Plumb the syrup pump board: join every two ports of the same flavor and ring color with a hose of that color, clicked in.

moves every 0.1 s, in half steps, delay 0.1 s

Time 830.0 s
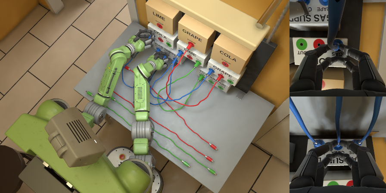C568 R491870453544560566416501555003t519493645i518512644m482505645r482495645e465833335 L473839471562530572424500565010t520509643i518483646m482496642r482504642e402851363

Rt500522487i500468482m500468478r500532478 L511498509
Rt500523487i500466481m500467477r500533477
Rt500524486i500466480m500466476r500534476 L508496506t498464472i500557448
Rt500525485i500465479m500465475r500535475
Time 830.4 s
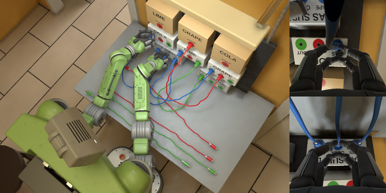C568 R491870453544560567416501555003t519493645i518512644m482505645r482495645e465833335 L473839471562528573424500565010t520508643i518483646m482496642r482504642e401851362

Ri500464478m500464474r500536474 L508496506502500496500
Rt500526484i500463477m500463473r500537473
Ri500462476m500462472r500537472
R515498511t500527483i500461475m500462470r500538471 L507496503
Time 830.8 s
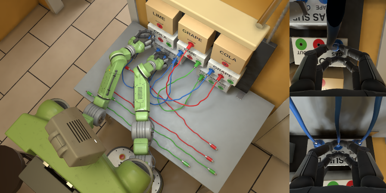C568 R491870453544560567416501555002t519493645i518512644m482504645r482495645e465833335 L473839471562527573424500565010t518508643i518483646m482496642r482504642e401851362

R507502505504506500500t500528482i500460474m500461469r500539470 L505498498503496499500t500464473
R499504497504510500500t500529481i500459472m500460468r500540468 L501498492503494499500
R495506496503508499500 L500498489503494499500
R495506496t500530480i500458471m500459466r500541467 L498496488
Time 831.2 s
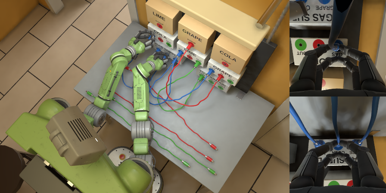C568 R491870453547560565419500558002t519493645i518511644m482504645r482495645e464833334 L473839470560527576422500562010t518509643i518483646m482496642r482504642e401852360

Rt500531479i500458469m500458464r500542465
Rt500531478i500457468m500457463r500542464
Rt500532478i500456467m500457462r500543463 L499496491
Rt500533477i500456466m500456461r500544462
Ri500455466 Lt500469479i500551462m500538469r500462468
R501502498t500525484i500464476m500465473r500535473 L500496494t500487494i500523490m500517491r500483491
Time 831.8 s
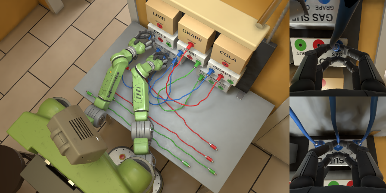C568 R491870453547559565419500559002t518493645i518511644m482504645r482496645e464834334 L473839470560526576421500562010t518509643i518483646m482496642r482504642e401852360

R504500502t500505496i500486494m500490493r500510493 L502496496t500501500i500500501m500501500r500499500
Rt500488501i500507501m500514501r500486501 L503496497i500499500m500499500r500501500
R503498499t500485501i500512502m500517501r500483501 L501496498t500501499i500499499
R492484484t500485502i500515503r500485502 L495488491t500501499i500499499m500499499r500501499
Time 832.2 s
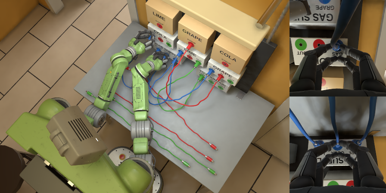C568 R490870453547559565419500559015t518484645i518515645m482513645r482487645e464833335 L473839470560526576421500562016t518512644i518481647m482493643r482507643e401852360

R479466463t500493501i500509502m500509501 L487478479t500505500i500496499m500495500r500505500
R463452437t500499501i500502501 L478468465t500508502i500495500m500490502r500510502
R457446415i500499500 L470466457i500497500m500489503r500512503
R463444396 L458478456497492501500t500504502i500500501m500491503r500510503
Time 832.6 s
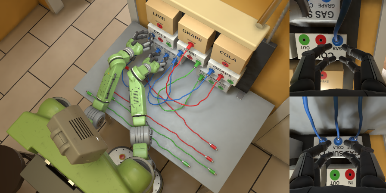C568 R484862441547559566419500558030t518477647i518523647m482522646r482479646e461837324 L469834464560526576421500562027t518519645i518477646m482485644r482515644e398852356

R473444387 L445500460494484504500t500502501i500501500m500494502
R482444382500502500500 L445522475491474505500i500501500m500496501r500503501
R486442382 L449536492489464506500
R489442381 L452540500488460508500t500501500r500501500
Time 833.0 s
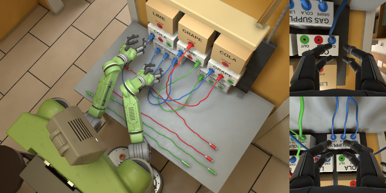C568 R479850417547559566419499558029t518477647i518522647m482522646r482479646e461841305 L457837459545533583412501547028t518521646i518478647m482479646r482521646e395853348

R492444380 L455538499488460508500
R495448377498506499500 L456536490487460505500
R502454375498510499500 L455532483486460503500
R512468377497526501500 L455528479486460503500
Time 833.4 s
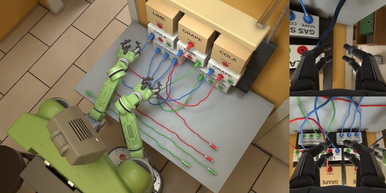C568 R478839392549559565421500561029t518478647i518522647m482522646r482479646e463842287 L447845458519542589402500520028t518522646i518478647m482478646r482521646e395853346

R524484380494544504500 L454524474486460503500
R542506388493554506500 L456522471487460501500
R558526398492558508500 L457520467487460501500
R571538408492558510500 L457518463486460498500
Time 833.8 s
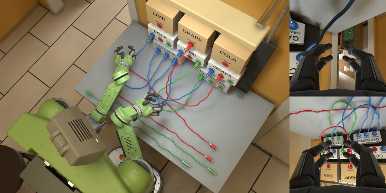C568 R487840368565563543445499584029t518478647i518522647m482522646r482479646e465840278 L437851452493551586400500491028t518522646i518478647m482478646r482521646e396852345

R578542418493558512500 L458518461486460498500
R578540428495560511500 L459518459486460498500
R575536440496562509500 L460518460486460496500
R581534441498562506500 L461518458485460494500
